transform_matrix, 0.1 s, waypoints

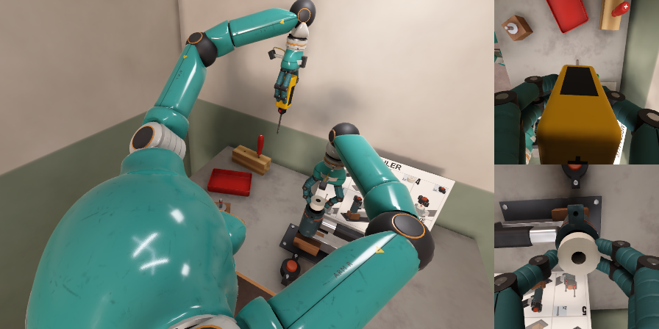R 481 86 229, -1 0 -100, -63 78 0, 36, tips 0 -27 145, 12 27 146, -12 26 147. L 467 360 464, -1 1 -100, 83 55 0, 36, tips 0 28 145, 12 -25 147, -12 -25 147. Base. Camera 29 -291 754, 35 71 -61, 92 -38 8
right matrix: -0.779 -0.627 -0.008 0.481 -0.627 0.779 -0.003 0.086 0.008 0.002 -1.000 0.229; gripper: 0.036; thumb: 0.000 -0.027 0.145; index: 0.012 0.027 0.146; middle: -0.012 0.026 0.147
left matrix: -0.551 0.835 -0.009 0.467 0.834 0.551 0.009 0.360 0.013 -0.003 -1.000 0.464; gripper: 0.036; thumb: 0.000 0.028 0.145; index: 0.012 -0.025 0.147; middle: -0.012 -0.025 0.147
base: 0.000 0.000 0.000

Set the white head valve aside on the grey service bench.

right matrix: -0.782 -0.623 -0.012 0.480 -0.623 0.782 0.000 0.080 0.009 0.007 -1.000 0.253; gripper: 0.022; thumb: 0.000 -0.003 0.136; index: 0.012 0.008 0.140; middle: -0.012 0.007 0.141
left matrix: -0.558 0.830 0.003 0.466 0.830 0.558 0.004 0.359 0.001 0.005 -1.000 0.464; gripper: 0.021; thumb: 0.000 0.004 0.137; index: 0.012 -0.007 0.141; middle: -0.012 -0.007 0.141
